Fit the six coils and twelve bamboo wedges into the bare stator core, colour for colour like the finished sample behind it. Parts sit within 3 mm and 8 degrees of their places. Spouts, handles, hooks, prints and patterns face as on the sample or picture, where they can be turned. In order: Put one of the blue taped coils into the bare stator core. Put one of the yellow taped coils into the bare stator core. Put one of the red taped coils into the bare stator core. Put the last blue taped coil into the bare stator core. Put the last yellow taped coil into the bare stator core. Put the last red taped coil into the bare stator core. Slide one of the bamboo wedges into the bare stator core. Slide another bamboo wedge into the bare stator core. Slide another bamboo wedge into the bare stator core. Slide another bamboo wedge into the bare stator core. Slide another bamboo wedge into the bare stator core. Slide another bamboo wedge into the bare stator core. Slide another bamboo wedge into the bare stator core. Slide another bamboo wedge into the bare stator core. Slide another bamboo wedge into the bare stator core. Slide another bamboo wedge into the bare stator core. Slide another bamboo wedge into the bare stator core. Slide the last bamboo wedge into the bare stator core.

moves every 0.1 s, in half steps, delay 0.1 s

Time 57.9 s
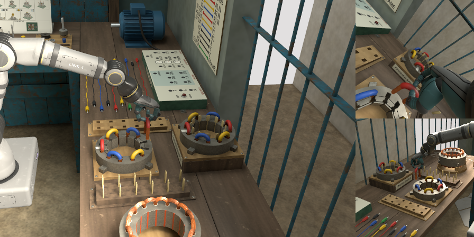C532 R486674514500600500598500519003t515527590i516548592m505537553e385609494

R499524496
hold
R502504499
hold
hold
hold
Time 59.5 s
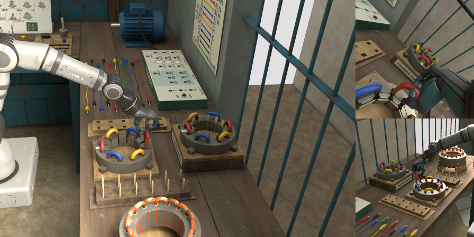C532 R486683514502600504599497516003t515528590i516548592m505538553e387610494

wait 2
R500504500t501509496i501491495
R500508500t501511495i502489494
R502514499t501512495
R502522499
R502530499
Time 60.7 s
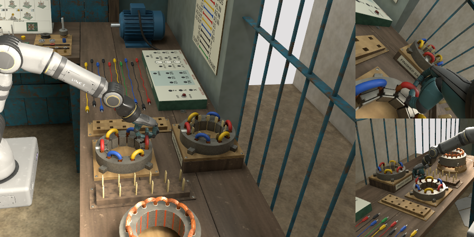C532 R486691514502600504599497516002t515528590i515548592m505538553e390611495

hold
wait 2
R502504499t501506498i501494497
R502502499t500500501i500499500
R502500499t500499500i500501500
R502498499
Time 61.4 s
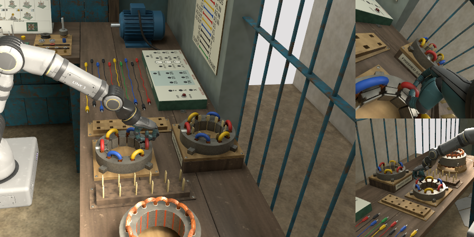C532 R486692514502600504599497516004t515527590i515549592m505538553e390611495

R502486499t500499500i500501500
R499470496t500499500i500501500
R491454487i500501500
R481448469i500503500m500499503
R463458442t500501500m500499506
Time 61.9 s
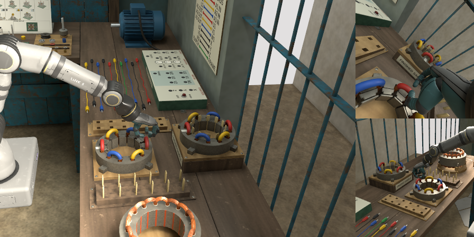C532 R485687513502600504599497516006t515526590i515550592m505538553e388610494

R446474417498498501500m500498506
R436488399m500499506
R431496390497498503500m500500504
R430500389
R430500391497498503500
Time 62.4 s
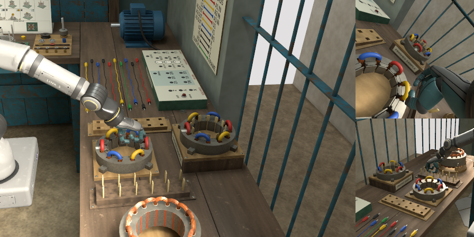C532 R473682493501600503599498517005t515527590i515553592m505536561e376606490

R435500397
R440502406497498503500
R451508418497498503500
R457512432
R467518447
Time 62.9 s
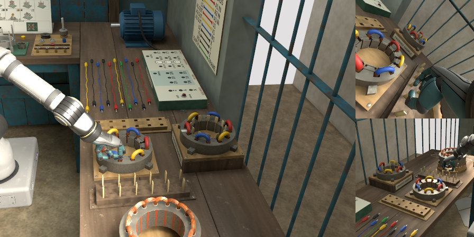C532 R459683471501600501598499518006t515527590i515553592m505537562e366605488

R477524461498498501500
R488524476
R495522488
R499512496
hold
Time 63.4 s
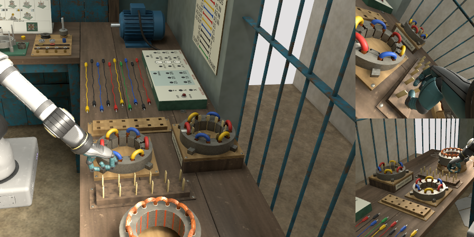C532 R455688466500600500598500519006t515527590i515553592m505537562e367606487

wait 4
R501500502
R503500503
hold
hold
R502500499
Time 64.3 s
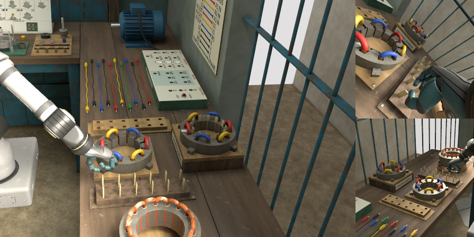C532 R455688467500600500598500519006t515527590i515553592m505537562e367606487

hold
R502502499
R500516500
R500532500t499502501i500497500
R500542500t499504501i500495500
R502540499i500495500
R502528499t500504500i500495500
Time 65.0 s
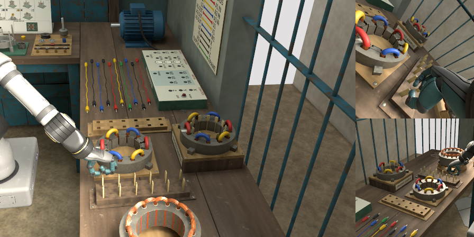C532 R455693467500600501598500519002t514529591i515549592m505537562e370606486

R502516499t500503500i500495500
Rt500503499i501495499
R500502500t500499499i500498499
Rt501501498i501498498
R500498500t501504497i501496497m500500498
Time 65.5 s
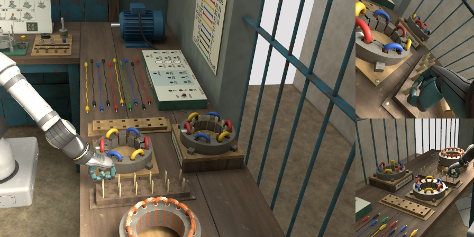C532 R455696466500600500598500519000t514531591i516545592m505537562e371606486

R500484500t501506497i501495497m500500497
R500466500
R501440502m500500497
R501418507499498498500
R499400527500494497500m500500497
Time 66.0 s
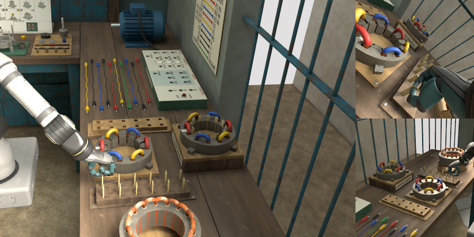C532 R455689467500600500598500519000t515532590i516544591m505537558e366605487

R499398551500492497500
R497418585502488496500
R496450612502486496500m500500498
R494478624500484494500
R495494623502484493500
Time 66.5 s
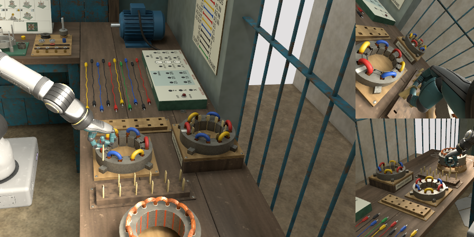C532 R455672479503600501597497525000t515532590i516544591m505537556e356606489

R496506609502486493500m500501498
R496516590503486495500
R498528562
R499538535502492499500
R502536514
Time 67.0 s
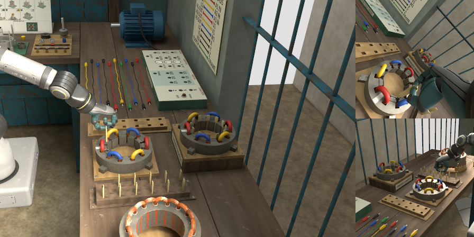C532 R454675503507600502593493536000t515532590i516544591m506538553e353606490

R501528504
hold
R502506499
hold
hold
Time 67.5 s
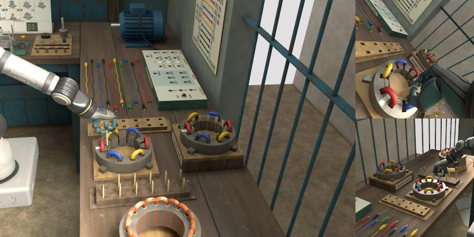C532 R454679504507600502593492537000t515532590i516544591m506538553e354606489

hold
R500512500503498500500
R500524500504496502500
R502526499
R502520499
R502516499
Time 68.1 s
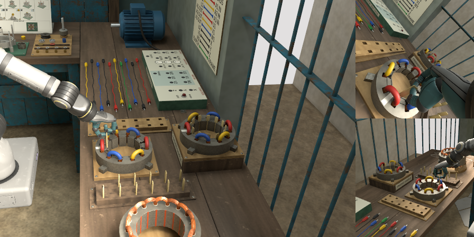C532 R454682504507600504592492538000t515532590i516544591m506538553e356606489

R500516500
R502516499
R502514499
hold
hold
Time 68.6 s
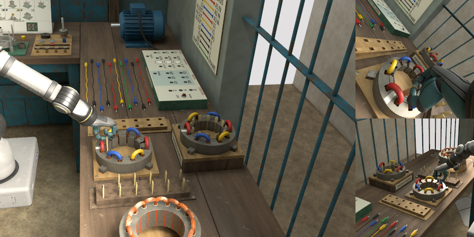C532 R454686504507600504592492538000t515532590i516544591m506538553e358606488

hold
Rt501504499i501496498
Rt500501499i500499499
Rt500499500i500501500
Rt500498500
Rt500498500i500502500
Rt500497500i500503500
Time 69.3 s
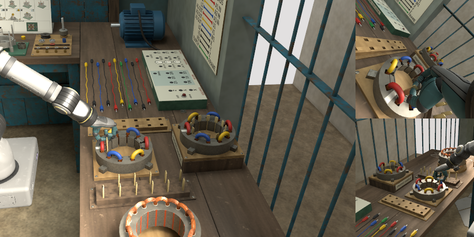C532 R454686504506600504592492538000t515530590i516546591m505538553e358606488

hold
Rt500499500i499504500m500499503
Rm500499506
R502496499m500498506
R502490499t500500501m500500505
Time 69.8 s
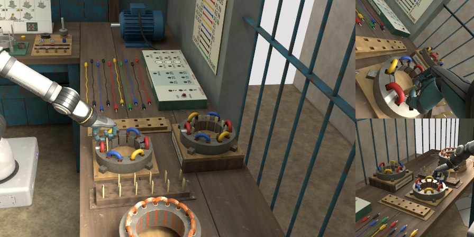C532 R454686504506600504592492538003t515528590i515550591m506537557e358606488

R502478499m500500502
R501472502500498500500t500503500i500498500m500501503
R503474500498488501500t500505500i501496500
R503484500495476504500i501496500
R504492499497468505500t500503500i501495500
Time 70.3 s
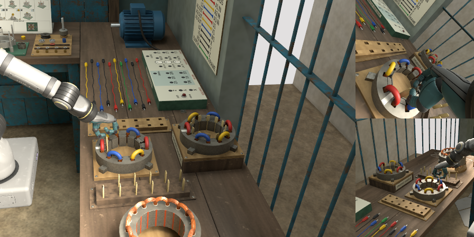C532 R454681504506600503590493544000t515532590i516548591m506537562e357606488

R503498500495466507500t500503500i500496500
R503502500495468507500t500503500i500496500
R503502500495470504500t500503500i500497500
R503504500495474504500t500502499i500497499
R500506500497478503500m500500498
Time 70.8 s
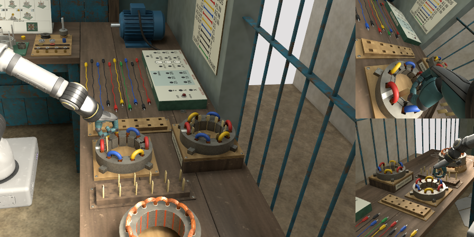C532 R454682504501600501577499564000t515534591i516544592m506537562e363605488

R500512500t500502498m500500497
R500520500
R500528500m500500497
R500536500500500503500t501509496i502490494
R499534498t503516491i504483487m500500498
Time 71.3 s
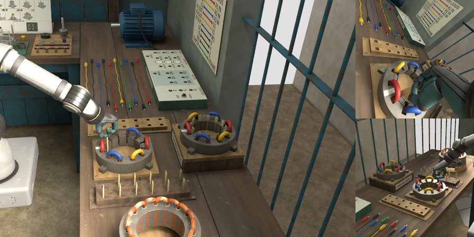C532 R454684504501600500573499568000t514536587i516545592m506537558e365605488

Rt504518489i505479482m500500497
R500524500t504517491
Rt503509499i505482484m500500498
Rt502506502i504483486m500500498
Rt502506501i504484486
R500508500t501500504i503489491m500500501
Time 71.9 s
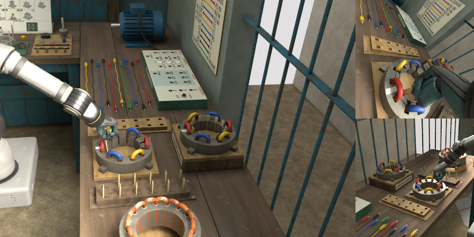C532 R454686504500600500573500568000t516547579i517540590m506537554e366605488

R500506500t499489509i500502498m500498503
R500502500t499481510i499511501m500500505
R500496500t499479511i498512501m500500504
R500486500t500478511
R500476500t499492508i500495500m499500504
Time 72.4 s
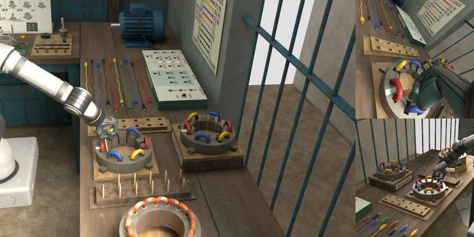C532 R454685504500600500573500568000t515535586i515550592m506536559e366606488

R500478497t500498504i501495500
R502482499t500502501i501495500
Rt500505499i501495499
Rt500505499
hold
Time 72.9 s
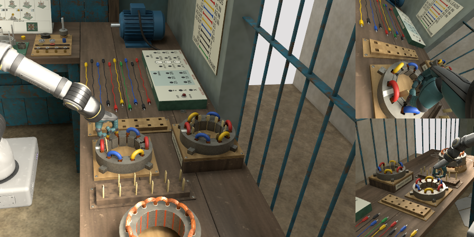C532 R454681504500600500573500568000t515532591i516545592m505536562e364605488

R500502500t500504500
Rt500499500
R500504500t500501499i500497499m500500499
Rt500502498m500500498
R502504499t501506497i501494497m500500497
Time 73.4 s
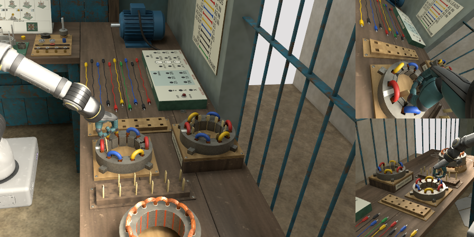C532 R454682504500600500573500568000t514533590i516543592m505536561e364605488

R502510499t500502499i500498499
R502518499m500500497
R502528499
R500530500t501502499m500501498
R500528500t501505499i501494497
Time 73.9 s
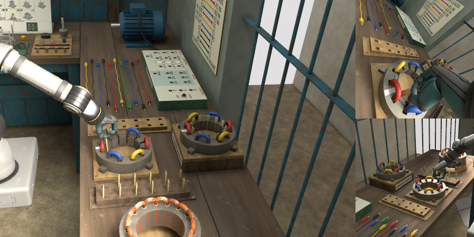C532 R454684504500600500573500568000t514534588i516543591m505537557e366605488

R500526500t503512494i503488491
Rt504519488i505482485m500500499
Rm500500498
hold
R500518500m500500498
R500526500m500500498
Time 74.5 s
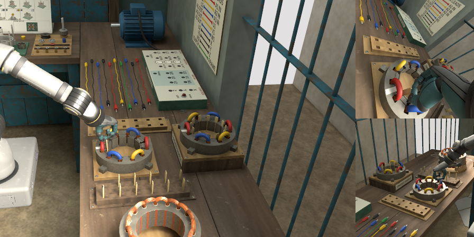C532 R454685504500600500573500568000t514535588i516542589m505537555e366605488

R500536500
R500546500t504519489i504482487m500501499
R498550501
R497552500
R497548500t504519488
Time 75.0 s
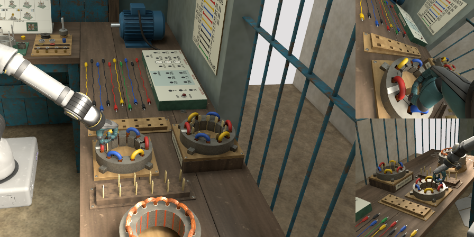C532 R454690504500600500573500568000t514535588i516543590m505538553e368606489

R499540498i504481486
hold
hold
hold
R499514498t504519489i504482487
R497498497t503513493i503487492m500500501
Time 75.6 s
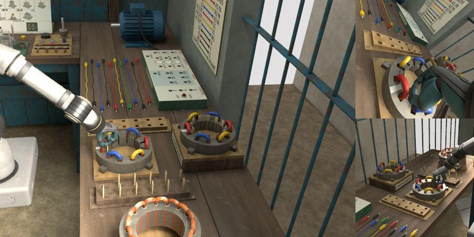C532 R454692504501600500573500568000t514535588i516543590m505538553e370606489

R499474496t501501500i500499499m500500504
R502452487500504500500t501492502i499509501m500499505
R514442458502512499500t501491502i499510501m500499507
R527454427500522500500t500492502
R538474401500530500500m500499503
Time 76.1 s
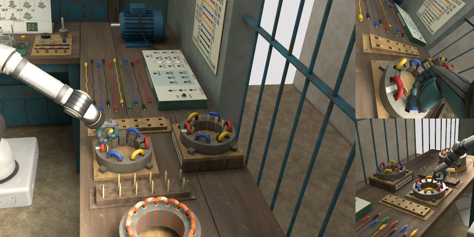C532 R455684500500600500576500565002t515529590i515551591m505537559e366606488

R542490392500536500500m500500502
R542498395500538500500
R537502402500540500500
R532508414500540500500
R526514430500540500500
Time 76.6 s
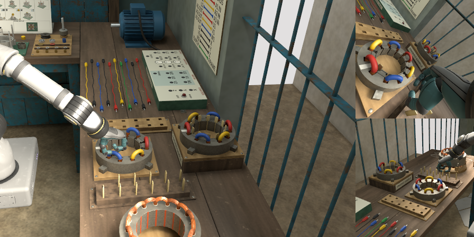C532 R463682478500600500591500542006t514526591i515553591m505537562e373606487

R521520445499536498500
R515524463499530498500
R509524479499522498500
R505520490498514501500
hold
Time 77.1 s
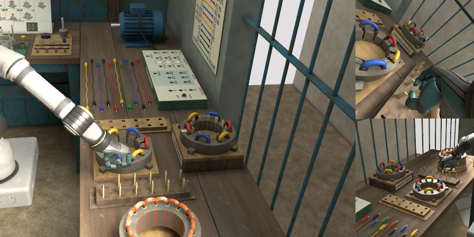C532 R467687469500600500598500520006t514526591i515553591m505537562e376607487

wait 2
R500500500
hold
R500504500
R500516500
R500532503t500504500i500497500
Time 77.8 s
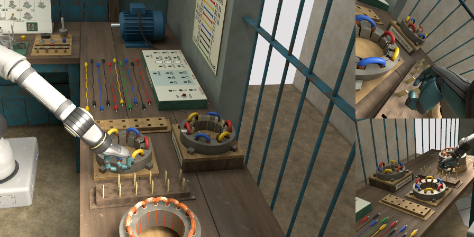C532 R467688469500600500598500519006t514526591i515553591m505537562e377607487

R500540503t500506500i500495500
R500540503
R502528499i500495500
Rt500502500i500495500
R502506499t500502500i500495500
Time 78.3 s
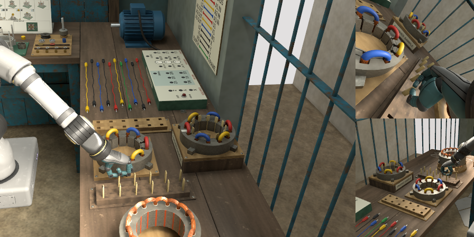C532 R467695469500600500598501519000t514532591i515547592m505537562e380608487

R500502500t500499500i500499500
Rt501501498i501498498
R500498500t501504497i501496497m500500498
R500486500t501506497i501495497m500500497
R500468500502498499500
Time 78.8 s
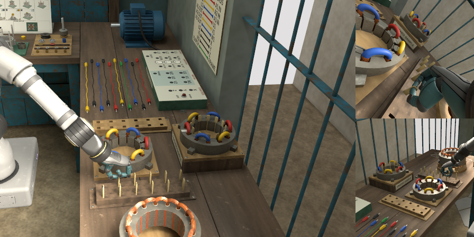C532 R467696469500600500598500519000t515532590i516545591m505537561e380607487

R500446500502492499500m500500497
R498428504502482499500i501495497
R496410517500472497500m500500497
R492402536502462496500
R483416565502458496500
